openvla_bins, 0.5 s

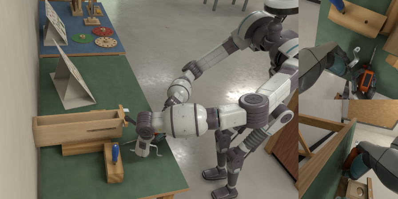R -19 202 1497, -91 41 -9, 33 59 -74, 36, tips 26 30 154, 30 87 155, 5 85 154. L -8 227 1381, 25 8 96, 24 -97 2, 2, tips 22 -47 153, 29 -69 155, 6 -69 154. Base. Camera 1888, 13 -79 -60

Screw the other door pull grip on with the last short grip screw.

118 129 125 128 128 128 44 128 128 128 128 128 128 128 128 128 121 130 122 128 128 128 0 127 129 128 128 128 128 128 128 128 128 128 128
